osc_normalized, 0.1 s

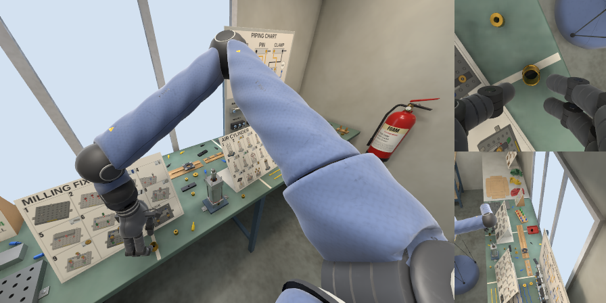R 511 79 64, -1 0 -100, -92 40 1, 35, tips 0 -29 177, 15 28 178, -15 28 178. Base. Camera 134 -45 634, 73 -39 -56, -47 -88 0

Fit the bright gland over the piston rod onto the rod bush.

[-0.001, 0.002, -0.059, 0.000, 0.000, 0.000, 0.55, 0.000, 0.000, 0.000, 0.000, 0.000, 0.000, 0.000, 0.000, 0.000, 0.000, 0.000, 0.000]
